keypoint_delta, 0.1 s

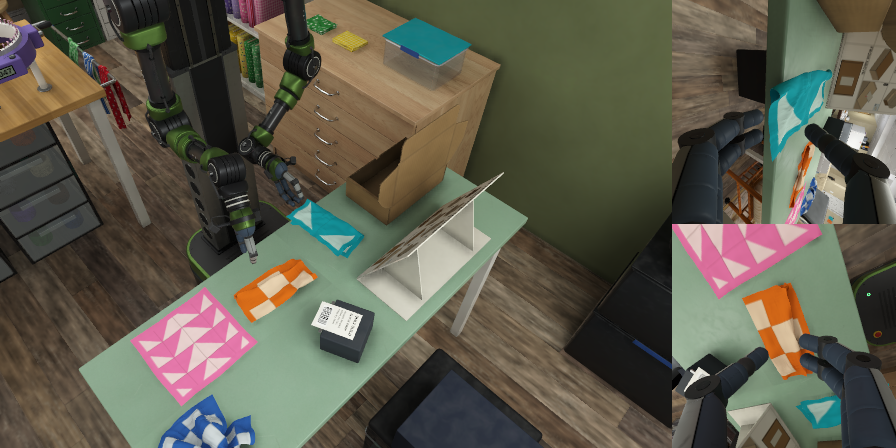R -204 1045 770, 8 99 -15, -40 17 90, 32, tips 0 -25 146, 12 24 147, -12 24 147. L -101 1174 1090, 59 53 -61, 37 -85 -38, 43, tips 0 31 146, 12 -30 147, -12 -29 147. Base. Camera 1204, 2 77 64, 100 -2 0

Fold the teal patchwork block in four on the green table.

R500500500498500504502499496t500500500i500499500m500499500 L500504501498503501502495497t500500500i500501500m500501500 B500500500
